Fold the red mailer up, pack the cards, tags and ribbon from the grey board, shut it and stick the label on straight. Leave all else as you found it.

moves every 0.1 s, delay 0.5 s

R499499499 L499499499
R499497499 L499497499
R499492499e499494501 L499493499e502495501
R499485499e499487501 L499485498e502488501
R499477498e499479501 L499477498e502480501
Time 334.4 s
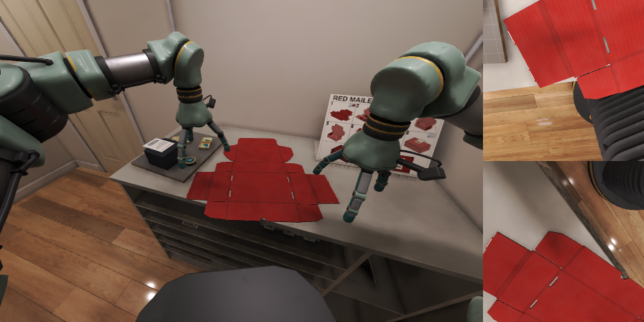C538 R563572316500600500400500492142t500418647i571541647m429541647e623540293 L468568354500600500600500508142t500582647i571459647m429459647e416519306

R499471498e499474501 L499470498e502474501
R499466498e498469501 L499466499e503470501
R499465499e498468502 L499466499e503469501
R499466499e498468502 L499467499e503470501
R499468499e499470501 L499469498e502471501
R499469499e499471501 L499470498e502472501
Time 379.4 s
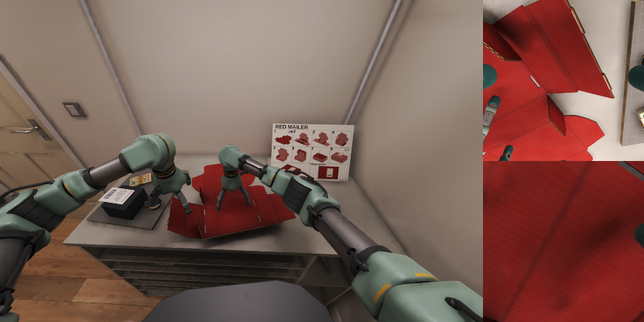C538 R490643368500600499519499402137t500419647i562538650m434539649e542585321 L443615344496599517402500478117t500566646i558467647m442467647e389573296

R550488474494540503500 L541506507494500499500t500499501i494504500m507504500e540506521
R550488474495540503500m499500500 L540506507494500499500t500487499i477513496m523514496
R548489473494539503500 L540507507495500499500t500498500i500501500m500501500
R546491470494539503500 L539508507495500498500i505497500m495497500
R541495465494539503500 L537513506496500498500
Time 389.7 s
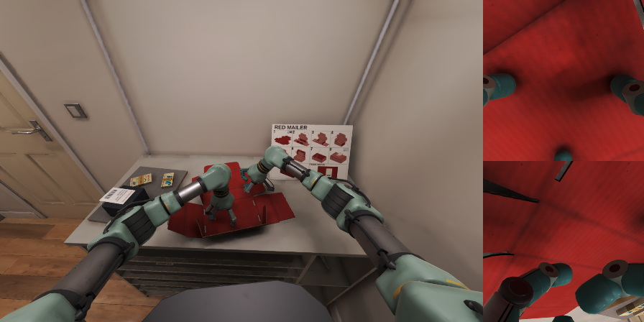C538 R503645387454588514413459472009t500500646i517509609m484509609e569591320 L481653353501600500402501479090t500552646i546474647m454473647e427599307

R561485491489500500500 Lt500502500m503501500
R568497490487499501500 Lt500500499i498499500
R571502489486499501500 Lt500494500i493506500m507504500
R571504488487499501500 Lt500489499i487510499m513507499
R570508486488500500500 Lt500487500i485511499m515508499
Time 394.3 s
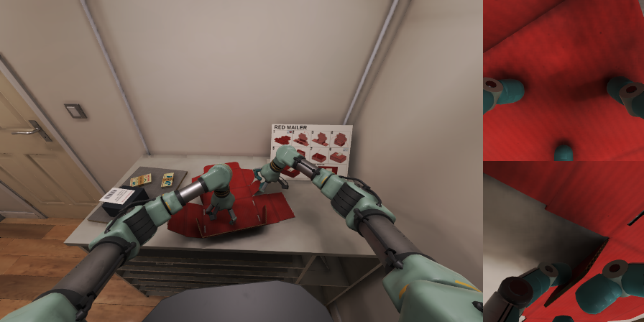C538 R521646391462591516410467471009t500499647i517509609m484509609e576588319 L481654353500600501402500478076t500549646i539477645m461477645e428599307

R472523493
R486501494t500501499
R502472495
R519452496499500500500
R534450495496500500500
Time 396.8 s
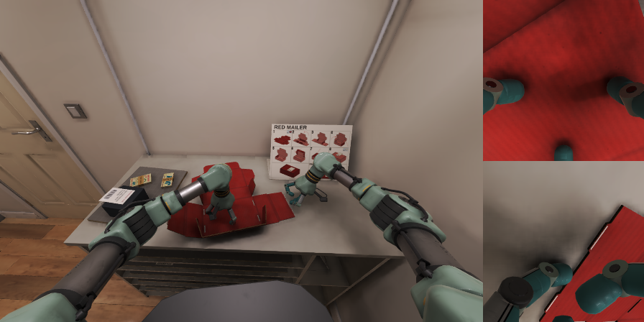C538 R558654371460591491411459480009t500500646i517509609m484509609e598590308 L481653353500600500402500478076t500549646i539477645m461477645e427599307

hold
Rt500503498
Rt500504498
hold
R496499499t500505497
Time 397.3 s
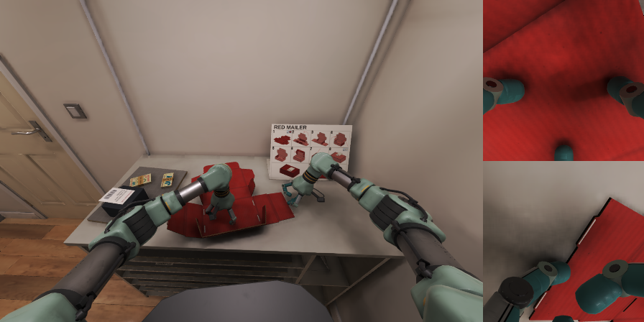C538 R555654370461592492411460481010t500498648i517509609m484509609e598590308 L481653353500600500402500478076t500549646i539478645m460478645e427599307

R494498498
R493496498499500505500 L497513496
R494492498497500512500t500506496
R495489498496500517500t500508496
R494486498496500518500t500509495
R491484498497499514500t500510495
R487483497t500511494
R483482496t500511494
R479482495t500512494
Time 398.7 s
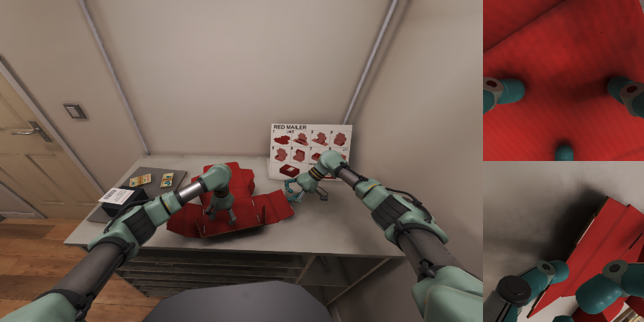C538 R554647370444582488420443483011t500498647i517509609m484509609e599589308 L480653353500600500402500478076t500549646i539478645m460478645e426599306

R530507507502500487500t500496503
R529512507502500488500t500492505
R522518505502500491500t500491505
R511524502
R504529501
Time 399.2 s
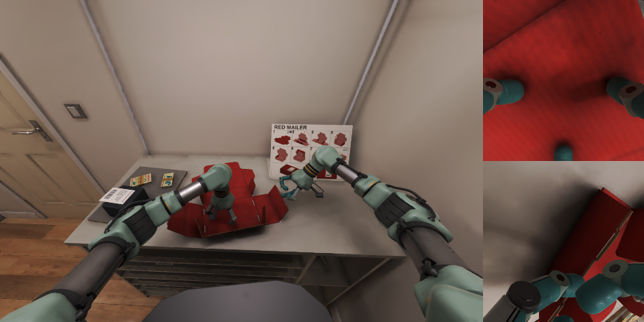C538 R548641369448584489417446482017t500512639i517509609m484509609e600587308 L481653353500600501402500479076t500548646i538477645m460477645e427599307

R500525500
R499517500
hold
hold
hold
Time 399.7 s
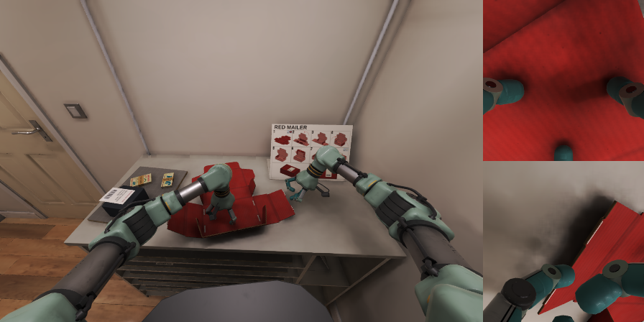C538 R558647371460591491411459481010t500501646i517509609m484509609e600587308 L481653353500600501402500479076t500549646i539477645m460477645e427599307

hold
hold
hold
R498500500
R497500501
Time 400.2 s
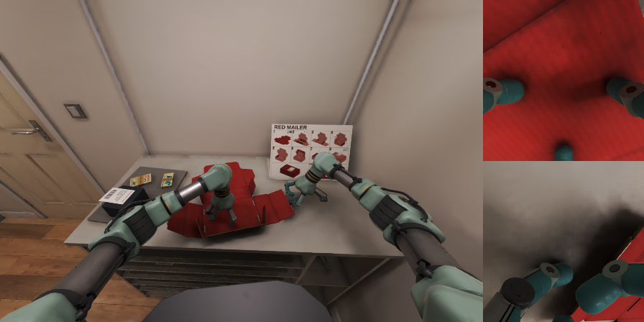C538 R559654371460591491411459481009t500500647i517509609m484509609e598590308 L481653353500600501402500479076t500549646i539477645m460477645e427599307

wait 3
R497499499
R488499496
R478497494501499500500
R471489492502499499500
R469479492504499498500
R471467492506500498500
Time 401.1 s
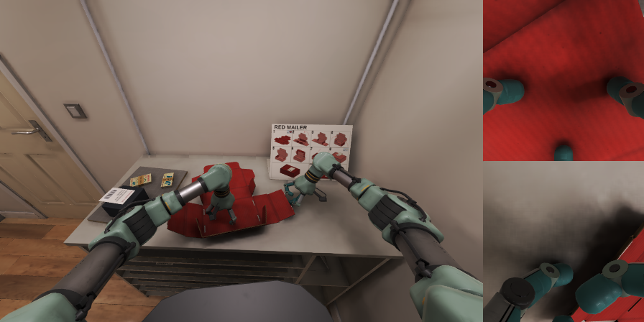C538 R558654371460591491411459481009t500500647i517509609m484509609e598590309 L481653353500600501402500479076t500549646i539477645m460477645e427599307

R473459493508500497500
R472456492508501497500e510480502
R468456492509501496500
R463460491509501495500
R459464490509501492500t500502499
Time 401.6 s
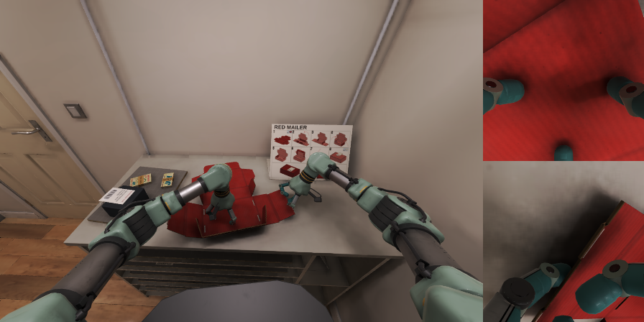C538 R551652369461592493411461479009t500500647i517509609m484509609e598590308 L481653353500600500402500479076t500549646i539477645m460477645e427599307

R455470489509502482500t500504498
R453475488510504472500t500506496
R449481488510506464500t500508496
R451484489510506462500t500509495i501498500
R471478494508505470500
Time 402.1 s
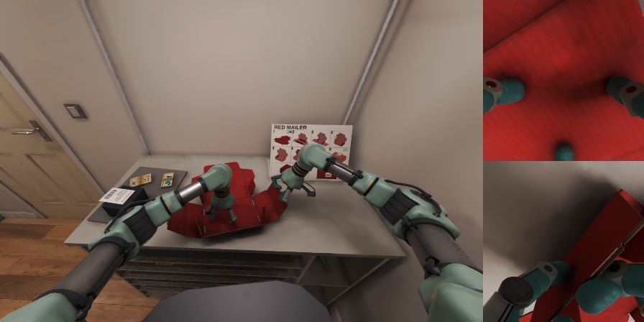C538 R539636367466594504408468476011t500497648i516510608m484509609e602583309 L481654353500600501402500479076t500549646i539477645m460477645e427599307

R499471500505502483500t500510494i502497500
R529467507500499503500t500510495
R547470510496497518500t500506497i500500501
R542479509495497520500i499501500
R526488506t500498501
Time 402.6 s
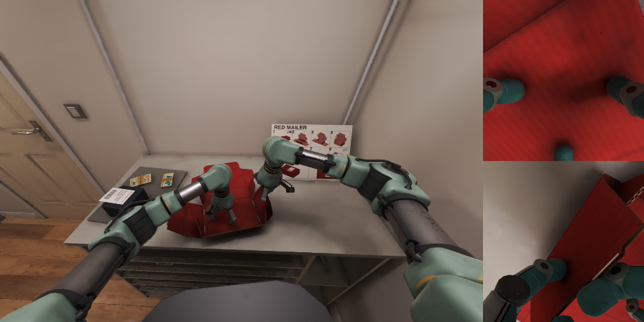C538 R523626363501599517402505479013t500494649i516511608m484509609e584570322 L481654353500600500402500479076t500549646i539477645m460477645e427599307

Rt500495503
Rt500494503
R498499500
Rt500498501
Rt500495502i501501504m499501503
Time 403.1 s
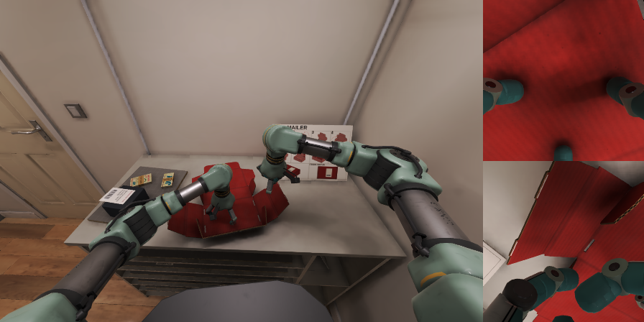C538 R531616364502598518402505480013t500506643i517509608m484509609e591563320 L481653353500600500402500479076t500549646i539477645m460477645e428599307

Rt500476508i508505521m491505521
Rt500452508i529517537m471517536
Rt500433501i543525534m456525534
Rt500441494i546527518m454527518
Rt500462492
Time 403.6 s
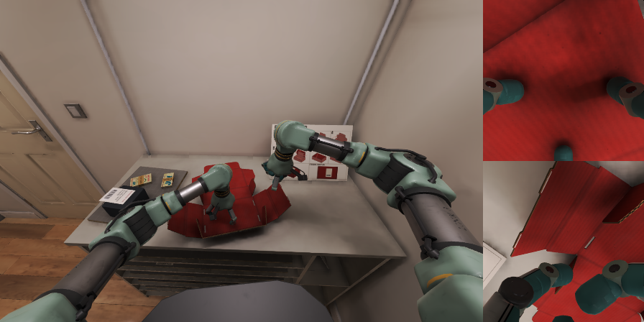C538 R533614365497599517402500478009t500500646i516509608m484509609e594563318 L481654353500600500402500479076t500549646i539477645m460477645e428599307

Ri515509498m485509498
Rm495503499
Rt500498499i502501500
Rt500505499i492495501m507496501
Rt500513503i484491504m514492504
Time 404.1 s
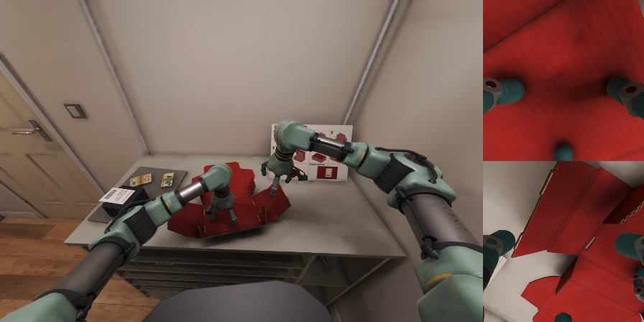C538 R533615365497599517402500478113t500435652i556532648m444532648e594563318 L481654353500600500402500479076t500549646i539477645m460477645e428599307

Rt500514503m514492504
Rt500515503i486492502m514492502
Rt500510501i489493500m511494500
Rt500508500i491494499m508495499
Rt500508499i492495498m508495498
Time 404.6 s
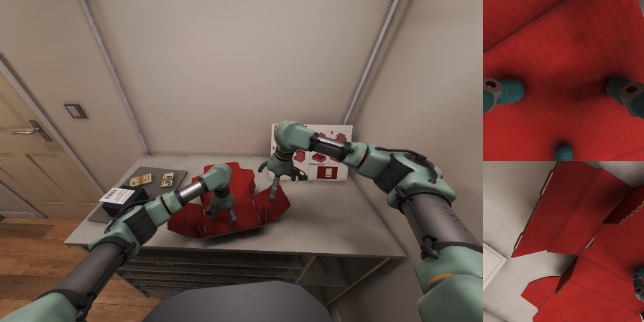C538 R533615365497599517402500478133t500424647i563537648m435537648e594563318 L481654353500600500402500479076t500549646i539477645m460477645e428599307

Rt500509499i492496498m508495498
Rt500511498i493496498m508496498
Rt500511497m506497498
hold
hold
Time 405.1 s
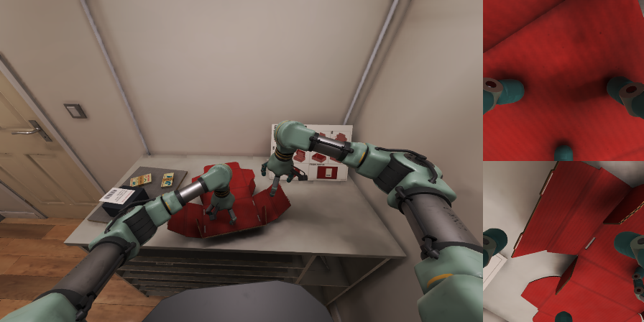C538 R533615365497599517402500478098t500440650i547527649m451528650e594563318 L481654353500600500402500479076t500549646i539477645m460477645e428599307

Rm501499500
hold
R497501502501500500500t500504500i496498500m504498500
R486509513504500501500t500505500i495497500m504497500
R474518526507500502500t500505500m504497500
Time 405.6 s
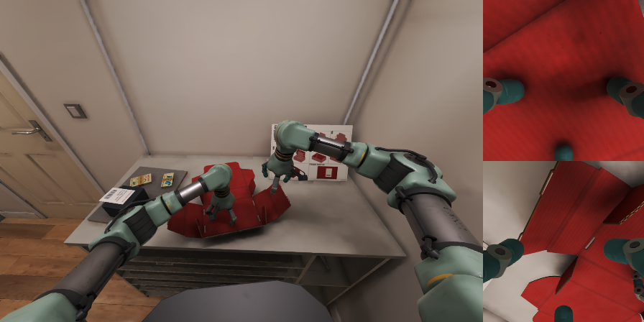C538 R533615365497599517402500478075t500455647i540523647m461523647e594563318 L481654353500600500402500479076t500549646i539477645m460477645e428599307

R464525537510500503500t500505500i495497500m504497500
R460529542512500503500t500505500i495497500m505498500
R460530542512500503500t500505500i495497500m505498500
R462532541511500502500t500505500i495497500m505498500
R469535537509500502500t500505500i495497500m505497500
R476539531507500501500t500505500i495497500m505497500
R485543526t500505500i495497500m505497500
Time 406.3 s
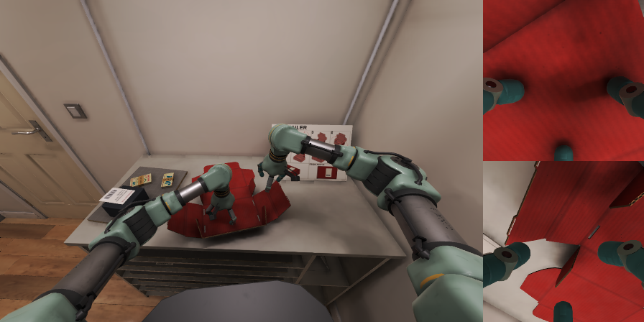C538 R527619372495597522402500478064t500461647i535520647m465520647e588568321 L481654353500600500402500479076t500549646i539477645m460477645e427599307

R491542521t500505500i495497500m505497500
R495531514t500505500i495497500m505497500
R497517507t500505500i495497500m505497500
Rt500505500i495497500m505497500
R499501500t500505500i495497500m505497500
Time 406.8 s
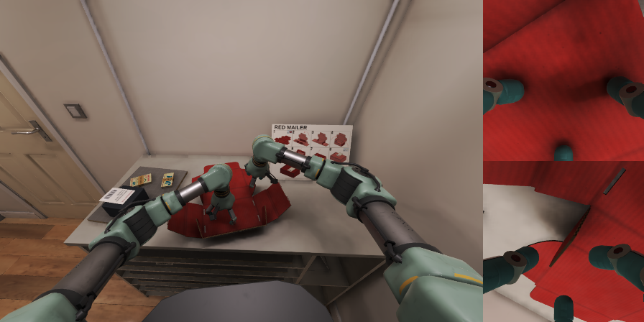C538 R513632387492594534402500478048t500469647i528516647m472516647e573579323 L481653353500600500402500479076t500549646i539477645m460477645e428599307

Rt500505500i494497500m505497500
R498500499t500505500i494497499m505497500
Rt500505500i494497499m505497500
Rt500505500i495497500m505497500
Rt500505500i496497500m505497500
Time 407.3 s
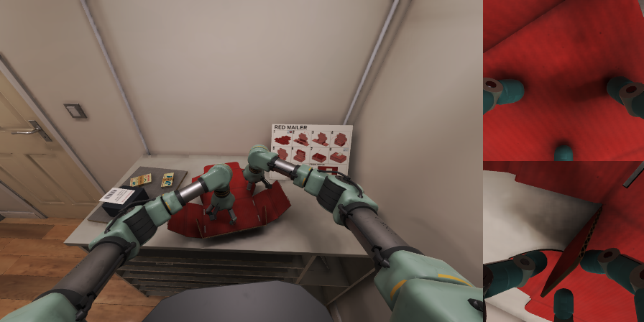C538 R511644393492593536402500478032t500476647i521512647m479512647e566585323 L481653353500600500402500479076t500549646i539477645m460477645e428599307

R498499500t500505500i496497500m505497500
Rt500505500i495497500m505497500
Rt500505500i495497500m505497500
R499499499t500500499i495497500m505497500
Rt500502499i498498499m502498499
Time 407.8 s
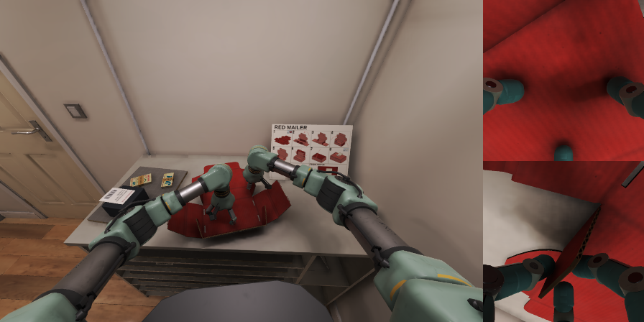C538 R511644393492593537402500478016t500484647i513508647m486508647e566585323 L481653353500600500402500479076t500549646i539477645m460477645e428599307

R499500499t500509495i490493493m510494493
R499500500t500517491i482489486m517490486
R498499500t500521488i477486481m522487482
Ri478487483m522487483
R498498499t500519489i478487482
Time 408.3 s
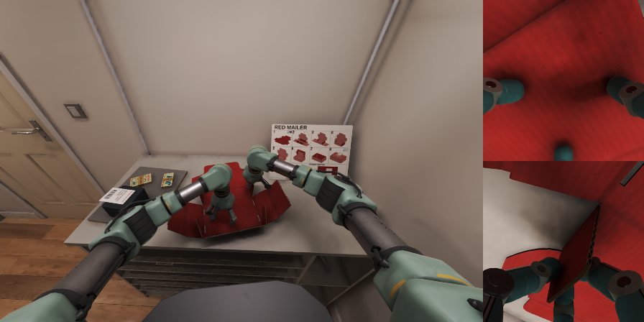C538 R510644393492593537402500478004t500489647i508505648m492505648e565585323 L481653353500600500402500479076t500549646i539477645m460477645e428599307

hold
hold
R499498498
R500494493
R502489486
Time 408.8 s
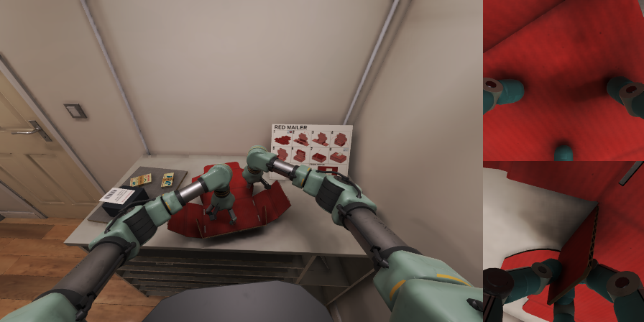C538 R510644393492593537402500479000t500490646i506504646m495504645e565585323 L481653353500600500402500479076t500549646i539477645m460477645e428599307

R504487479
R505487475
R505490472
R505493471i479487483
R505497470 L497513497
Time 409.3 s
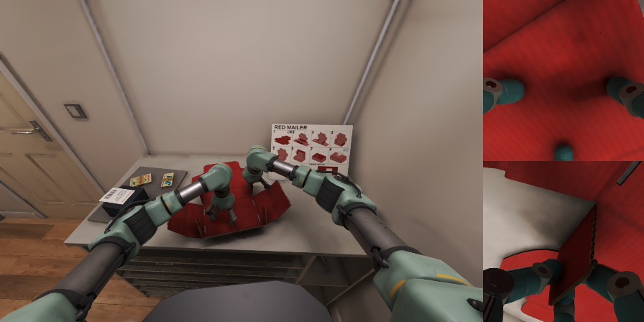C538 R510643392492593537402500479000t500491646i505504646m495504645e566585322 L481653353500600500402500479076t500549646i539477645m460477645e428599307

R506501469
R506506469
R506510470
R505515472
R505517475
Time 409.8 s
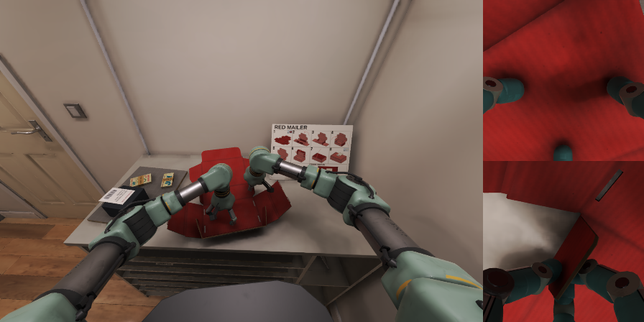C538 R512639383492592538402500479000t500490646i505504646m495504645e575584321 L481653352500600500402500479077t500549646i539478645m461477645e428599306

R503515482
hold
hold
hold
R500504498
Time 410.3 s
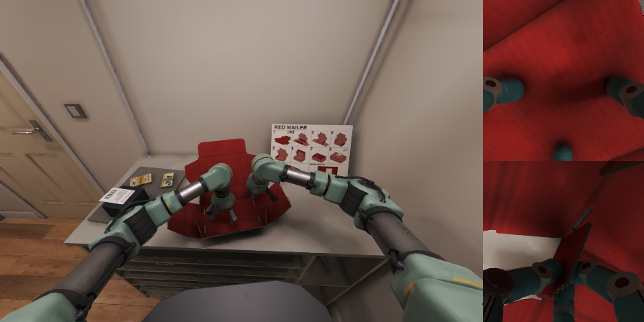C538 R514640373492592538402500479000t500490646i505504646m495504645e581586319 L481654353500600500402500479077t500549646i539478645m461477645e428599307

hold
R500506498t500525484i472483474m528483475
R500508499t500526482i470482471m529482472
R500511499m530482472
R500512499
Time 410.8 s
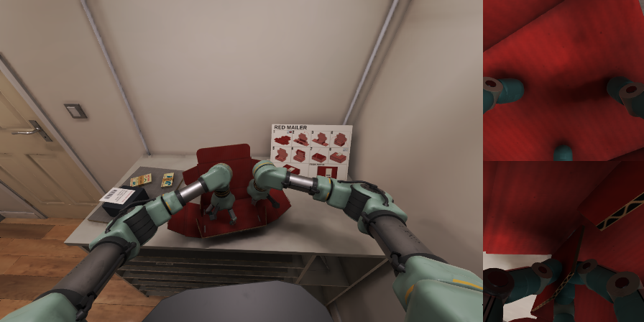C538 R515643369492592538402500478000t500490646i505504646m495504645e583588317 L481654353500600500402500479077t500549646i539478645m461477645e428599307

R500512500
hold
hold
hold
R500510502 L500499498500501500500
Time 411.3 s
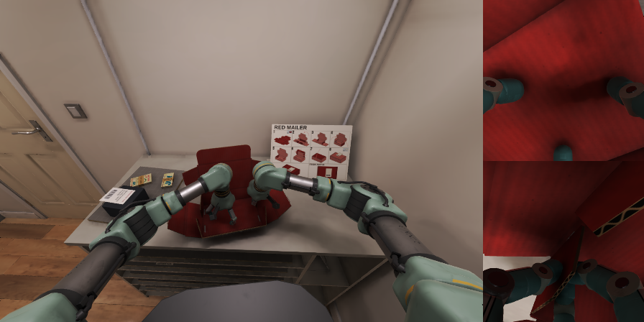C538 R515644369492592538402500478000t500491646i505504645m495504645e583588317 L481654353500600500402500479077t500549646i539477645m461477645e428599307

R500511502 L501484498t500508501i510495502m491495502
R500513502 L502465498t500516501i517491502m484491502
R500513500 L502447500t500519500i519490500m482490500
R500512498 L501437499i514492499m486492499
R500513498 L497437497501500499500i508495499
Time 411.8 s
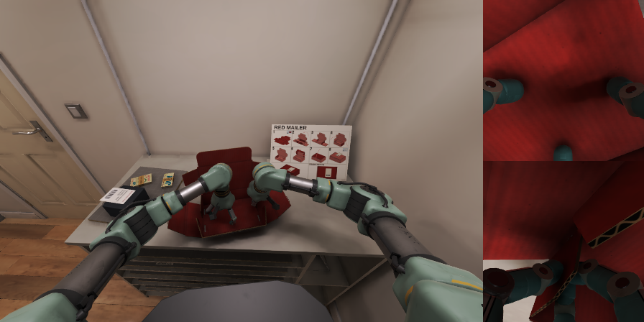C538 R515644369492592538402500478000t500492645i505504645m496504645e583589318 L481654354500600501402500479077t500548646i539477645m461477645e428599308

R500514498 L481446489503500497500t500503500
L463457480507499494500e446483488
R500515498 L448467473510498492500e429495474
R500515498 L441472469511498491500e423502463
L438477467511498491500e424506455
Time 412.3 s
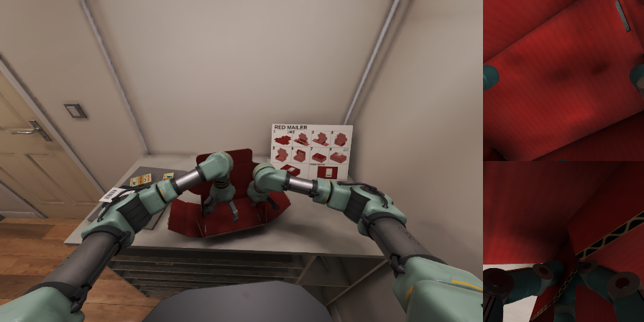C538 R515645369492592538402500479000t500492645i505504645m495504645e583589317 L482638352500600501402501480121t500569647i559466647m441466647e426590310

L437482467511498490500
R501516498 L437490466511498490500
L436497466512497491500
L436502466512497491500
L435505466512498491500e444511409
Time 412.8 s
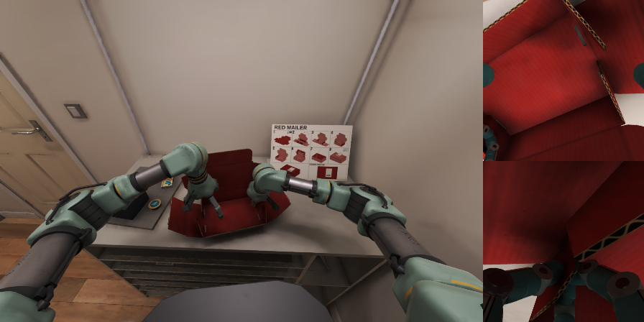C538 R515645369491592539402500478000t500492645i504504645m495504645e583590317 L466622344509599512403512479125t500571647i561465647m439465646e405582306

L436506467511498491500e449503402
L439509468511498492500
L452516475510498493500
L467526482508499495500
L486534490
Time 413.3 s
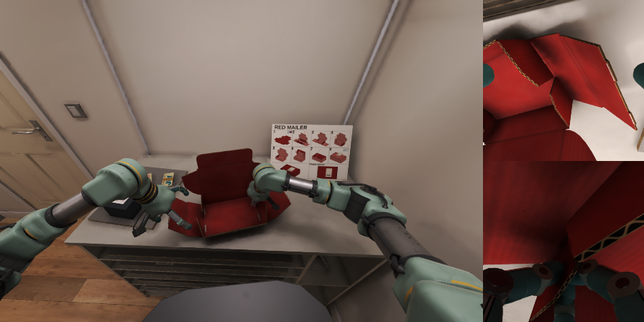C538 R515645370492592539402500478000t500492645i504504645m495504645e583590317 L442619332522593529407528478125t500571647i561465647m439465646e377587281

L499538497
L507539501
L510537502
R501516498 L508527501
hold
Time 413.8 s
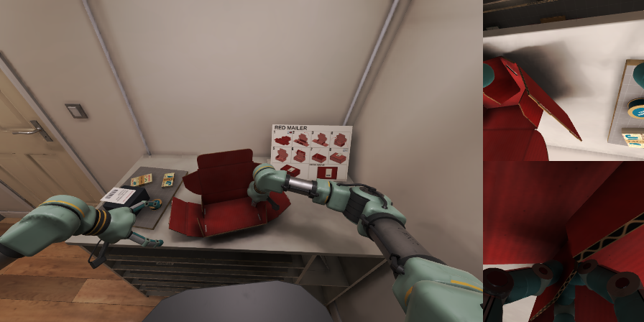C538 R515646370492592539402500478000t500492645i504504645m495504645e583590317 L421627321531585542411541481125t500571647i561465647m439465646e360586243

hold
hold
hold
L514501503494498501500t500495500i496502500m504502500
L527502505492496502500t500487500i490506500m511506500
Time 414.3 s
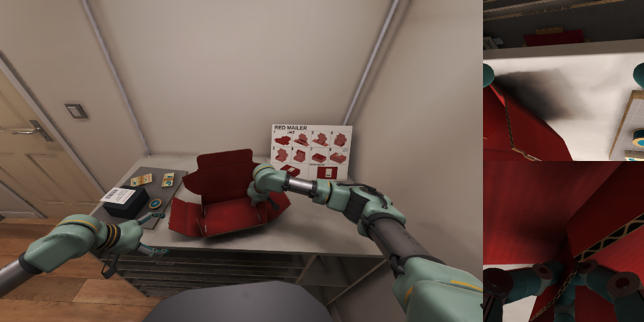C538 R515646370492592539402500478000t500492645i504504645m495504645e583590317 L423640321531585542411542481125t500571647i561465647m439465646e363593241

L540498505505497502500i490506500
L547494504522499501500i490506500m511506500e524542495
L555491501531497501500t500496500i490506500m511506500e536559484
L562491500530493502500t500497500i489506500m511506500e555574488
L562491503523488503500t500495500i490506500m511506500e573578502
L558493507517484504500t500493500i490506500m511506500e585573512
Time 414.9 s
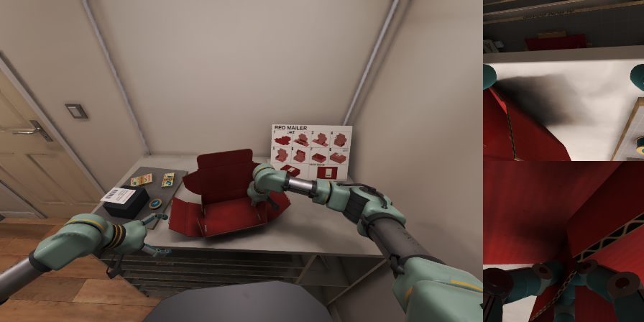C538 R515646370492592539402500478000t500492645i504504645m495504645e583590317 L426641322530587539411541478117t500566647i557467647m442467647e365596245

L549493516511485505500t500491500i491505500m504502500e583558522
L541495524507488505500t500491500i496503500m505501500
L535496530503493505500t500489500i497501500m504500500
L533499532498499504500t500499500i499496501m504500500
L528503529490505504500t500497499i491502499m508502499
